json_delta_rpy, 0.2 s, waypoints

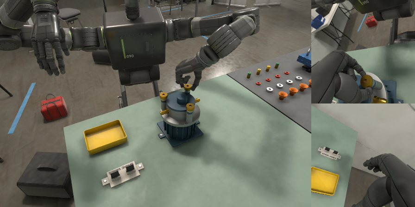R 435 -250 1129, 0 0 -100, 100 0 0, 96, tips 15 -12 123, 21 106 124, 4 106 125, -13 107 122, -28 104 102. L 455 149 980, 0 0 -100, 66 75 0, 15, tips 15 -26 125, 15 -67 126, 6 -43 74, -10 -40 66, -21 -39 60. Base. Camera 1037 -51 1417, -76 10 -65, 17 98 -5

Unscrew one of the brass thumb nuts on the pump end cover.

{"right": {"position": {"x": -0.3, "y": 0.8, "z": 0.2}, "thumb": {"thumb_x": -0.1, "thumb_y": 0.0, "thumb_z": 0.0}}, "left": {"rotation": {"roll": 0.1, "pitch": 0.1, "yaw": 2.5}, "grip": 0.00, "thumb": {"thumb_x": 0.4, "thumb_y": -5.6, "thumb_z": 0.3}, "index": {"index_x": 0.5, "index_y": 5.9, "index_z": -0.3}, "middle": {"middle_x": -0.1, "middle_y": -0.4, "middle_z": -0.1}, "ring": {"ring_x": 0.0, "ring_y": -0.1, "ring_z": -0.8}, "little": {"little_x": 0.3, "little_y": -0.1, "little_z": -0.6}}}
